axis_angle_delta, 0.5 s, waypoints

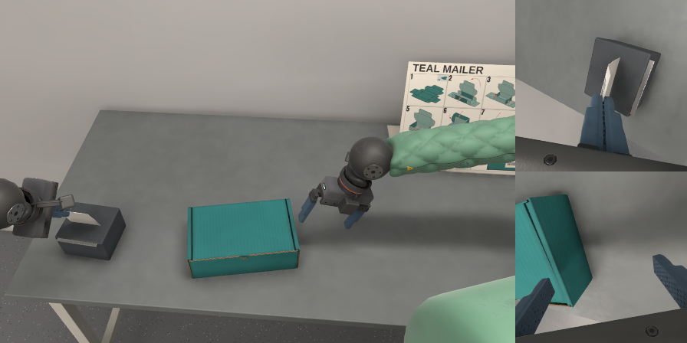R 647 -79 102, 4 34 -94, -11 -93 -35, 110. L 731 493 188, 53 -21 -82, -76 31 -57, 0. Base. Camera 69 196 933, 67 -13 -73, -21 -98 -1

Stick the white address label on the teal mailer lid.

right position: 0.0 0.0 0.0
left position: -2.4 -18.2 1.4; rotation: 0.01 0.02 1.00 6.9
base: 0.0 0.0 0.0
